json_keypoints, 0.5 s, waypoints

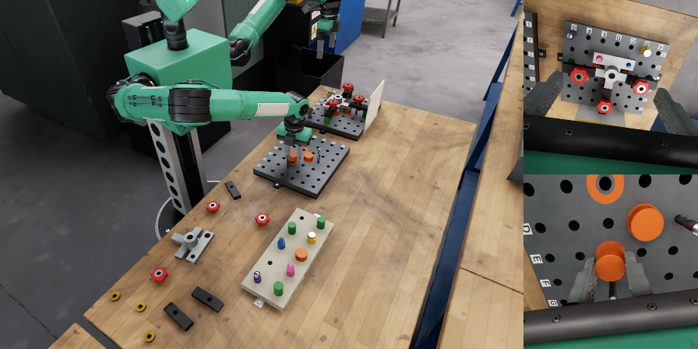R 521 74 57, 0 0 -100, 97 25 0, 33. L 387 453 286, 0 -1 -100, -18 98 0, 110. Base. Camera 1070 -683 824, -50 54 -67, 75 66 -4
{"right": {"points": [520.8, 74.1, 177.0, 495.3, 67.6, 57.0, 546.3, 81.1, 57.0]}, "left": {"points": [386.9, 454.0, 405.5, 374.9, 517.3, 285.2, 398.2, 389.4, 285.8]}, "base": [0.0, 0.0, 0.000]}

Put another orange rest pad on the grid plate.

{"right": {"points": [521.2, 74.6, 173.1, 511.6, 72.4, 53.1, 530.9, 77.5, 53.1]}, "base": [0.1, -0.2, 0.000]}
